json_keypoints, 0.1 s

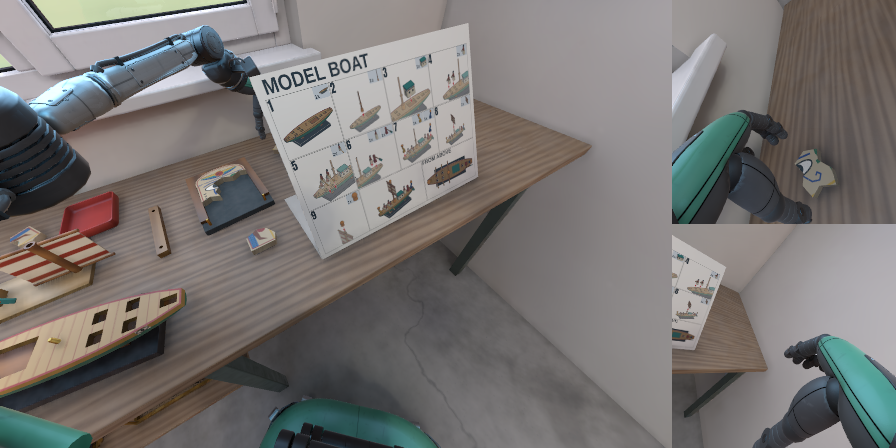R 419 -341 348, 33 -11 -94, 94 1 33, 96, tips 15 -12 123, 21 106 124, 4 106 125, -13 107 122, -28 104 102. L 773 302 76, 2 1 -100, -91 41 -2, 82, tips 15 2 125, 23 -95 125, 7 -95 125, -10 -41 66, -21 -39 60. Base. Camera 225 17 366, 61 16 -77, 18 -98 -6
{"right": {"points": [379.0, -327.7, 460.1, 363.8, -342.1, 328.5, 473.3, -340.7, 366.8], "thumb": [15.0, -12.1, 123.1], "index": [21.1, 105.7, 124.2], "middle": [4.0, 106.3, 125.3], "ring": [-12.5, 106.7, 121.6], "little": [-28.1, 104.4, 102.2]}, "left": {"points": [770.0, 300.9, 196.2, 726.1, 322.3, 75.3, 819.5, 280.8, 77.2], "thumb": [15.1, 2.0, 124.6], "index": [23.5, -95.2, 125.4], "middle": [6.8, -95.2, 125.3], "ring": [-9.6, -40.6, 66.0], "little": [-21.4, -39.1, 59.6]}, "base": [0.0, 0.0, 0.000]}

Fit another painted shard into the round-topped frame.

{"right": {"points": [379.0, -327.7, 460.3, 363.8, -342.0, 328.7, 473.3, -340.6, 367.0], "thumb": [14.9, -12.0, 123.1]}, "left": {"points": [781.6, 296.9, 171.7, 735.1, 317.7, 51.7, 828.2, 276.2, 51.7], "thumb": [15.2, 1.2, 124.5], "index": [23.2, -94.9, 125.4], "middle": [6.7, -94.5, 125.8], "ring": [-9.6, -40.7, 66.2], "little": [-21.2, -39.1, 59.6]}}
